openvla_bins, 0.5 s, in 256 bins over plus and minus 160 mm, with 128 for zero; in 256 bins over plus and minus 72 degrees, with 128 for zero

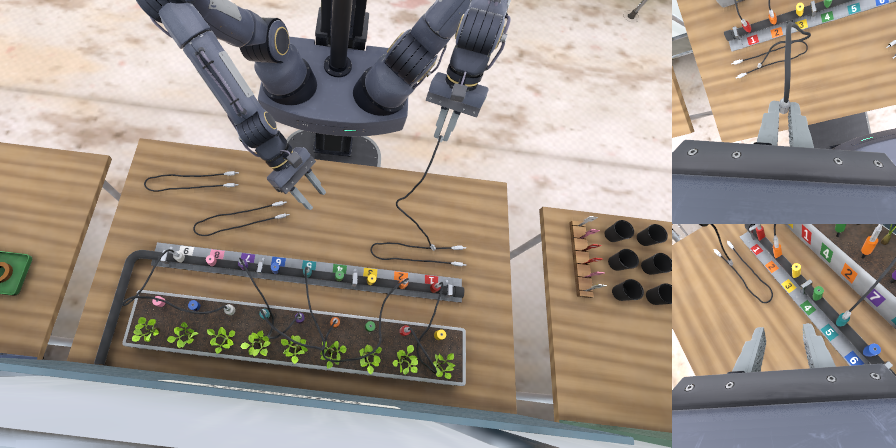R -55 -67 1020, 54 65 54, -62 74 -27, 42. L 239 -203 904, -11 66 74, -90 -38 21, 10. Base. Camera 1957, 5 -35 -94

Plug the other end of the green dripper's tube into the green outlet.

196 98 152 122 125 102 104 105 90 46 130 111 110 0 128 128 128
